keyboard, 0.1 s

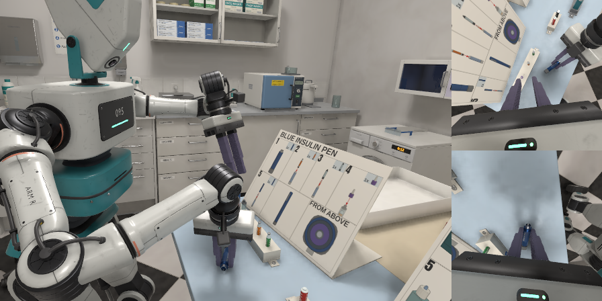R 16 471 597, 5 95 32, -99 0 15, 19. L 44 297 758, 31 92 -23, -59 0 -80, 30. Base. Camera 489, 1 30 95, 100 -4 0

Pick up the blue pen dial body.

R> r7 x19
